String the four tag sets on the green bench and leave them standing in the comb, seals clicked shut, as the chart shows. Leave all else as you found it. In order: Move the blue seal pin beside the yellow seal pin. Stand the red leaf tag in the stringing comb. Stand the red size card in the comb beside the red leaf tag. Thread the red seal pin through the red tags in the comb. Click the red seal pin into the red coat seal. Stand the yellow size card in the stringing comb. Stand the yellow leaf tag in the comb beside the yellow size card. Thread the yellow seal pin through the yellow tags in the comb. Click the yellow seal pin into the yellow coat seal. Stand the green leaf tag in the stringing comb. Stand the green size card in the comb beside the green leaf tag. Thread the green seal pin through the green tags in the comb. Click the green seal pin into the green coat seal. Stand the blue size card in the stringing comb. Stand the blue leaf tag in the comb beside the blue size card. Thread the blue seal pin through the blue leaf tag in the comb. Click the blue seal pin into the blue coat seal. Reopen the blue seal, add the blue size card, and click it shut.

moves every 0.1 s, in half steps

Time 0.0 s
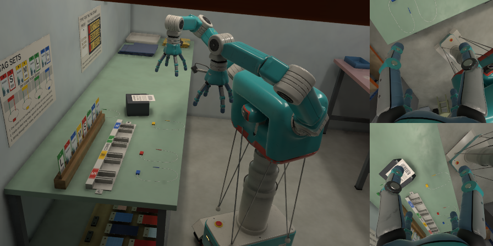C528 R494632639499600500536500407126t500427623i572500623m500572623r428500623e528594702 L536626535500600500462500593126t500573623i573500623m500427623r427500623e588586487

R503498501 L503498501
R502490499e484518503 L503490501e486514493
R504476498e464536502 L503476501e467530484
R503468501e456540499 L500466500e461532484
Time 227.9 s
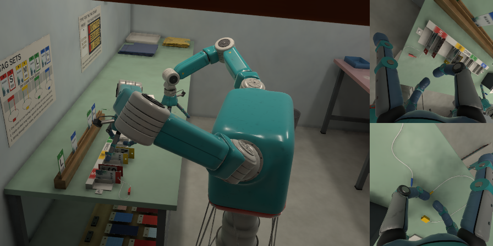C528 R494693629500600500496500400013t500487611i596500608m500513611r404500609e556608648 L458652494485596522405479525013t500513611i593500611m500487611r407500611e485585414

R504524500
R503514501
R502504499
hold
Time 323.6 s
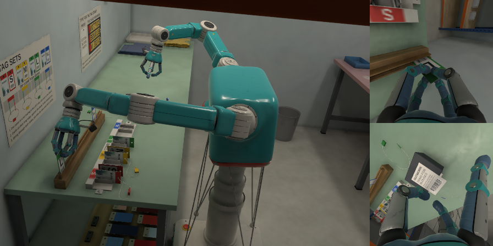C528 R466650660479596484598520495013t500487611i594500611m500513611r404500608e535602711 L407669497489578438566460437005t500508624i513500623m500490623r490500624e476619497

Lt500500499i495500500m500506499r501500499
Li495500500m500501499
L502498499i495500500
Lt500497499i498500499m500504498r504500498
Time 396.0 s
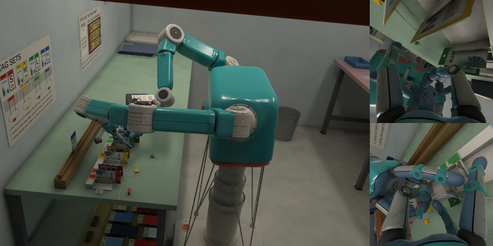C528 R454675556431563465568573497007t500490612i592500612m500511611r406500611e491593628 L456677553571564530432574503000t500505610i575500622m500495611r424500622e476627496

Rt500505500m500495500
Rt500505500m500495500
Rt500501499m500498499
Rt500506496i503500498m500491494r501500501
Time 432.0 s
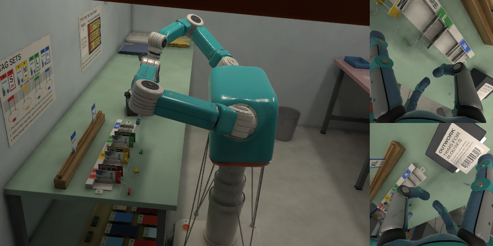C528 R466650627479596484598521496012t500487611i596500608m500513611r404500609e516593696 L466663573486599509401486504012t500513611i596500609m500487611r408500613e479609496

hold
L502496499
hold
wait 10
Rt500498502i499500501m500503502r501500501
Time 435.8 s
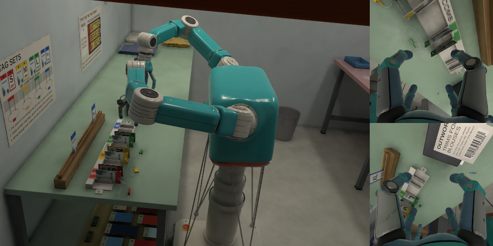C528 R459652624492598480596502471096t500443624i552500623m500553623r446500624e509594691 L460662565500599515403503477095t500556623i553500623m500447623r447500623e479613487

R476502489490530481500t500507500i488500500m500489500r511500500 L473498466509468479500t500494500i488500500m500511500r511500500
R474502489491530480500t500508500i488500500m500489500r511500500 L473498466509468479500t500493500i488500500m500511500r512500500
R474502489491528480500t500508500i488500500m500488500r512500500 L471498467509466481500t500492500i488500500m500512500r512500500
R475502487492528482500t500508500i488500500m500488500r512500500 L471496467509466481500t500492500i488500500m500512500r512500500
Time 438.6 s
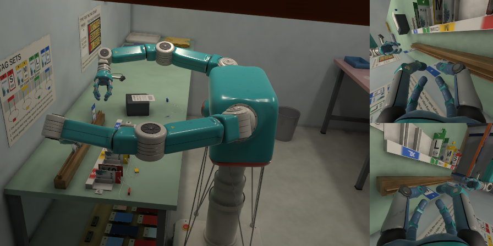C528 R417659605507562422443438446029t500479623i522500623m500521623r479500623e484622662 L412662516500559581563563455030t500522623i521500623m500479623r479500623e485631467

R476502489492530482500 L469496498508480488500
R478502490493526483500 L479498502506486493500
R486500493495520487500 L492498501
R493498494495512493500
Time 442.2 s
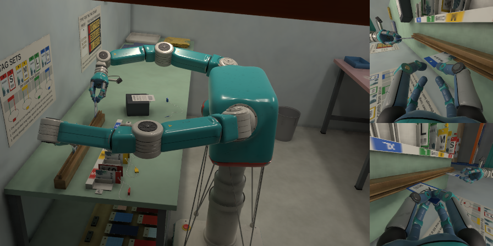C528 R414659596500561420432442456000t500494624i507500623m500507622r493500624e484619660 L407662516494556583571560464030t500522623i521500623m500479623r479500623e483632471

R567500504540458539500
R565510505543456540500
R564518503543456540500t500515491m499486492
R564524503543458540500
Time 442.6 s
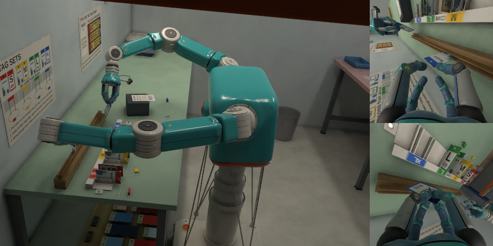C528 R430662597499585447475448418000t500494624i507500623m500507622r493500623e489603665 L407662516494556583571560464030t500522623i521500623m500479623r479500623e483632471

R562526504544458542500
R562524504544458542500
R564522503546458541500
R564522503545458540500
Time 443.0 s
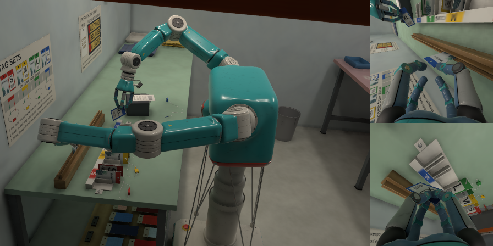C528 R443668599481595475517478404000t500494624i507500623m500507622r493500624e496588662 L407662516494556583571560464030t500522623i521500623m500479623r479500623e483632471

R566522502543458540500m499486492r517500490
R564522503543458540500e538430415
R562524504542458539500e525458424
R556528505539462536500e502494454
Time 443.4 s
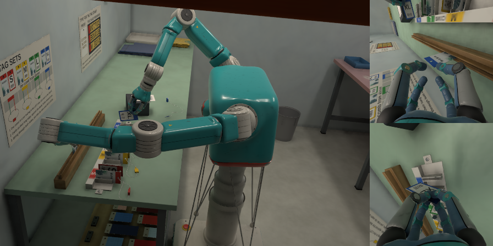C528 R457674600457590496547519414000t500494624i507500623m500507622r493500624e503574646 L407662516494555583571560465030t500522623i521500623m500479623r479500623e483632471

R541524504529472527500e482520484
R526516500519482518500e470536511
R513506499511490511500t500516490m499487492e477530516
hold
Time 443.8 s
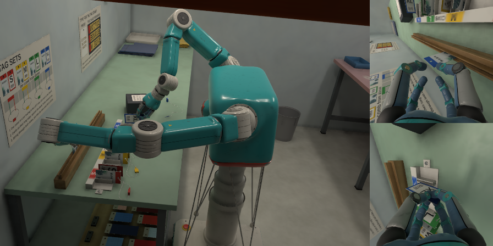C528 R463679601445583502555539426000t500494624i507500623m500507623r493500624e499579646 L407662516494556583571560464030t500522623i521500623m500479623r479500623e483632471

R502496499500500500500
hold
R502498499m499487493
R504502498502500506500m499487493e478532520
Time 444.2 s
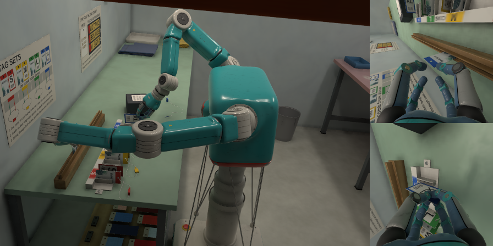C528 R463678601444583502555539427000t500494624i507500623m500507622r493500624e499580646 L407662516494556583571560464030t500522623i521500623m500479623r479500623e483632471

R506504498502502510500m499487493e461562542
R503510501501502508500m499487492e464564537
R503516501500502506500m498487492e474552520
R504518498m498487492e479542513
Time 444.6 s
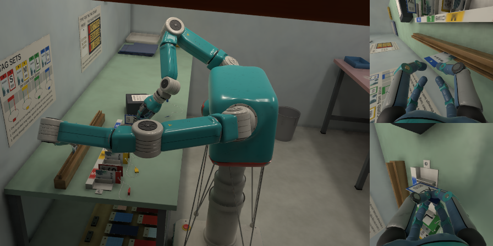C528 R463681601439579504552544426000t500494624i507500623m500507623r493500624e491592653 L407662516494556583571560464030t500522623i521500623m500479623r479500623e483632471

R504518498t499516489m498487492e484534504
R502514499m498487493r516500491e488524503
R503510501m498487493e493518503
R503504501t499516490m498487493
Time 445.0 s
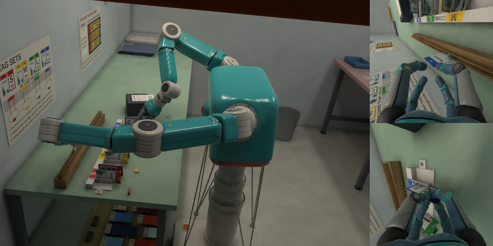C528 R463685601439579504552544426000t500494623i507500623m500507623r493500624e489598654 L407662516494556583571560465030t500522623i521500623m500479623r479500623e483632471

Rt499516490m498487493
Rt499516490m498487492
Rt499517489m498487492
Rt499513492i488500492m498490494r512500493 L503498501
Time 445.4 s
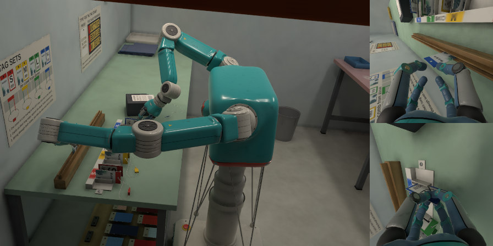C528 R463685601439579504552544426000t500494624i507500623m500507623r493500624e489598654 L407662516494556583571560464030t500522623i521500623m500479623r479500623e483632471

Rt500504498i496500498m499497499r504500498 L503512512
Rt500499500i501500500m500501500r499500500 L504526520
Rt500498500i502500500m500502500r498500500 L503526523500502500500
Rt500497500i503500500m500503500r497500500 L502520521
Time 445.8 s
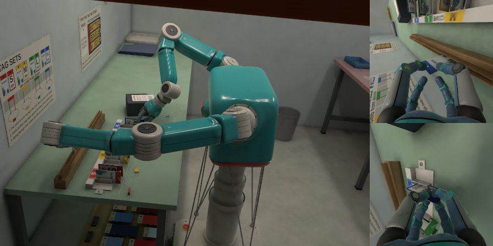C528 R463685601439579504552544426003t500492624i509500624m500509623r491500624e489598654 L407667520495556583571560464030t500522623i521500623m500479623r479500623e483634472

Rt500496499i504500499m500504499r496500499 L503516518
Rt500488499i512500500m500512500r488500499 L504512514t500497500i497500500m500504500r504500500
Rt500490499i509500500m500509500r491500499 L504506509t500496500i496500500m500505500
Rt500494500m500506501 Lt500496500i496500500r505500500
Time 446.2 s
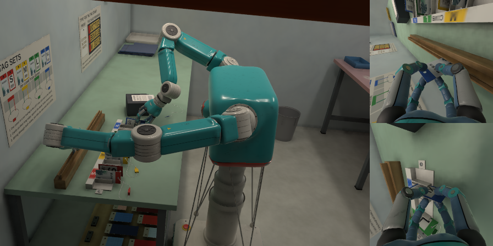C528 R463685601439579504552544426023t500481623i518500623m500518623r482500623e489598654 L408670523495556583571560464024t500519623i519500623m500482623r482500623e482636472

Ri502500500r498500500 Lt500496500i496500500m500505500r505500500
Lt500496500i496500500m500505500r505500500
Lt500496500i496500500m500505500r505500500
L502496499t500496500i495500500m500505500r505500500
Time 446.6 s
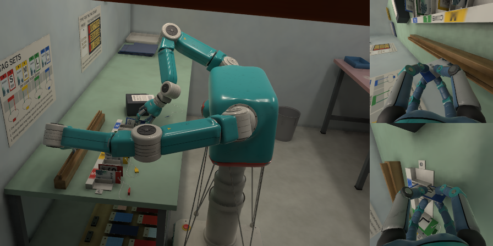C528 R463685601439579504552544426024t500481623i519500623m500519623r481500623e489598654 L408670523495556583571560464014t500514623i515500623m500487623r487500623e482636472

Lt500496500i495500500m500505500r505500500
Lt500496500i495500500m500505500r505500500
Lt500496500i495500500m500506500r505500500
Lt500496500i495500500m500506500r506500500
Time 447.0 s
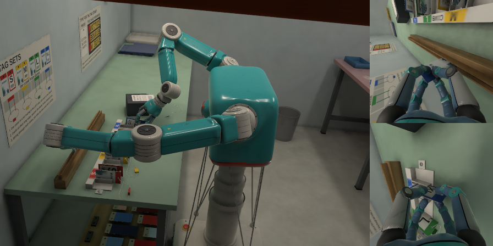C528 R463685601439579504552544426024t500481623i519500623m500519623r481500623e489598654 L408670523495556583571560464005t500510623i510500623m500491624r492500624e482636472

Lt500495500i495500500m500506499r506500499
Lt500498499i496500498m500505497r505500497
Lt500495496i490500494m500512492r510500493
Lt500491493i485500489m500518488r516500489
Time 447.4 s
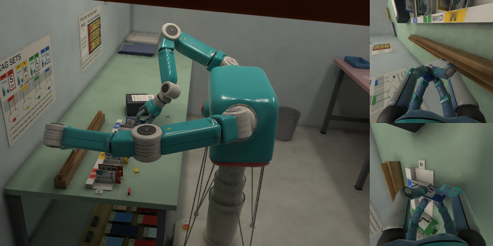C528 R463685601439579504552544426024t500481623i519500623m500519623r481500623e489598654 L408670523495556583571560464003t500509623i508500623m500493624r493500624e482636472

Lt500490493i484500489m500518488r517500488
L502494499t500491495i485500491
L500484500m500517489
L501470502499500503500r516500490
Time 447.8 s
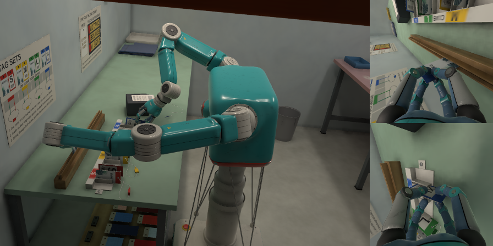C528 R463685601439579504552544426024t500481623i519500623m500519623r481500623e489598654 L408668523495556583571561464001t500508622i507500622m500494623r494500623e482635472

L508456508496504506500
R502496499 L517452519491510510500
R504486498e499506513 L537464547480524524500
R507472501e502508525 L556480572471536538500
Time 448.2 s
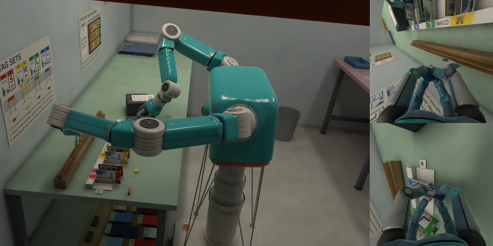C528 R463683601439579504552544426024t500481623i519500623m500519623r481500623e489598655 L413661530497564577556564448001t500508622i507500622m500494623r494500623e484629469

R509458507501496497500e507506543 L564492584465540545500
R508446518502488495500e520490559 L562502585463540546500
R507446552503476488500 L560512585463542546500
R506446582506464482500 L560518585461542547500
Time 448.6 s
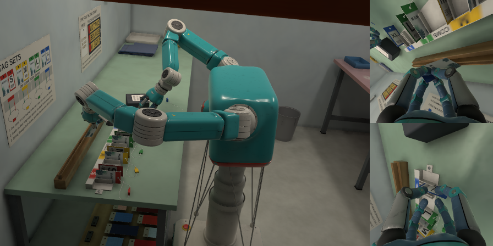C528 R465673608444583498564541435024t500481623i519500623m500519623r481500623e494596670 L426663548493582557512557419001t500508622i507500622m500494623r494500623e484620470

R507446599507458480500 L560520585461540547500
R506446602509456479500 L559522584461540547500
R505446600509456479500e607492598 L558522582462540544500
R503446599509456479500e599500580 L557522578462538544500
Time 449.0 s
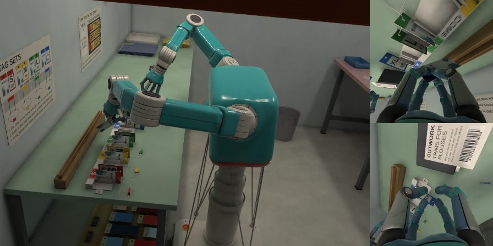C528 R466661630460591488586533462024t500481623i519500623m500519623r481500623e517592696 L438669567477590536470528409001t500508622i507500622m500494623r494500623e481611481

R505446600509456481500 L561524576462538544500
R505448600509456481500 L565528577462540544500r517500489
R504456581506462482500 L567536576460540543500
R504468557505472487500 L565540572461538542500
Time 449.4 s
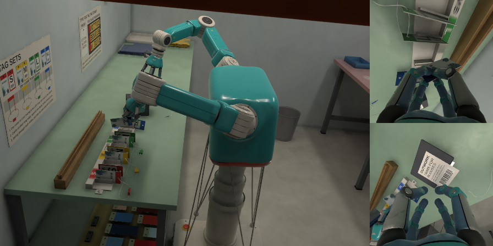C528 R467652650476596483597522491024t500481623i519500623m500519623r481500623e532595707 L452676583455587519440486421001t500508622i507500622m500494623r494500623e480604502

R504482531504484494500 L555534557471532534500
R502492510 L537522536479522522500
L519510518489510511500
hold
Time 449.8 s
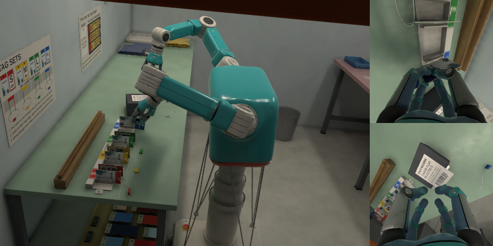C528 R467650652478596483598521495024t500481623i519500623m500519623r481500623e534596708 L458681590445582515434467433001t500508622i507500622m500494623r494500623e481604518

R502498499
hold
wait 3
R500498500
hold
